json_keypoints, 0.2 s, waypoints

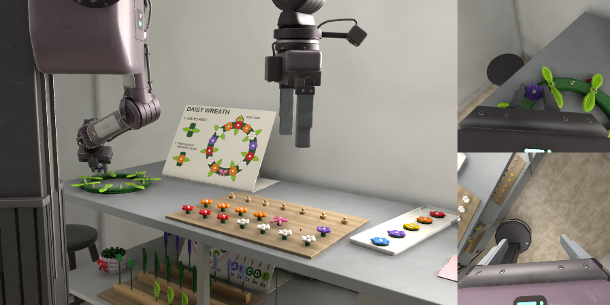R 393 -327 331, 0 0 -100, 0 -100 0, 110. L -99 734 41, 0 70 -72, 100 -7 -7, 34. Base. Camera 236 -1038 434, 8 98 -18, 100 -8 1
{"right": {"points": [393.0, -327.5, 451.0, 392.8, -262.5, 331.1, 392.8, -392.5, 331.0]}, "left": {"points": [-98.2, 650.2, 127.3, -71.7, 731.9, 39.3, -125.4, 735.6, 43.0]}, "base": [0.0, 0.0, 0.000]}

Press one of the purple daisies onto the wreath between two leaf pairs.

{"right": {"points": [392.4, -327.4, 451.2, 392.3, -262.3, 331.3, 392.3, -392.3, 331.1]}, "left": {"points": [-98.7, 650.8, 122.6, -77.7, 732.5, 34.6, -121.4, 735.4, 37.7]}, "base": [0.0, 0.1, 0.000]}
